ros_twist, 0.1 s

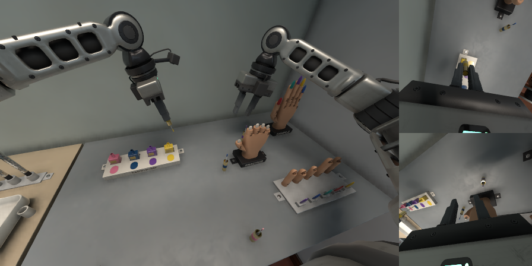R 472 -280 153, 1 25 -97, -18 -95 -25, 37. L 484 -18 175, 0 -24 -97, -100 -5 1, 13. Base. Head -16 41. Camera 121 -23 400, 73 -21 -65, -27 -96 0

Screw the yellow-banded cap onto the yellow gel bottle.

right_twist: {linear: {x: -0.013, y: -0.088, z: -0.099}, angular: {x: -0.60, y: -0.01, z: -0.10}}
right_gripper: {position: 0.037}
left_twist: {linear: {x: -0.007, y: 0.022, z: -0.092}, angular: {x: 0.50, y: 0.02, z: 0.04}}
left_gripper: {position: 0.000}
cmd_vel: {linear: {x: 0.000, y: 0.000}, angular: {z: 0.00}}
head: {pan: 0.00, tilt: 0.00}
